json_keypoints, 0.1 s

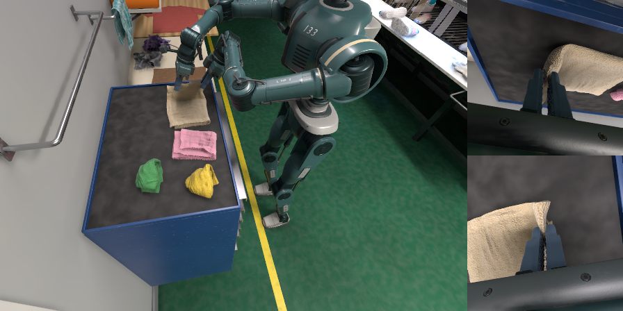R 549 -133 1027, 38 5 -93, 2 -100 -5, 5. L 440 -134 1028, 56 7 -83, -5 100 5, 8. Base. Camera 494 732 1639, -15 -60 -79, -98 18 4
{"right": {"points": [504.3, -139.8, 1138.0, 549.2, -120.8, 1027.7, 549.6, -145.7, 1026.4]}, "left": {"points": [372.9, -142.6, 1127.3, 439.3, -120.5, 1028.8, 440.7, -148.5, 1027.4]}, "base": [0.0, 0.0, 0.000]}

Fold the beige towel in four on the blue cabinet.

{"right": {"points": [504.3, -124.1, 1146.2, 549.3, -111.8, 1035.2, 549.5, -131.8, 1034.8]}, "left": {"points": [372.7, -126.8, 1136.4, 439.7, -110.4, 1037.4, 440.2, -135.7, 1036.8]}}
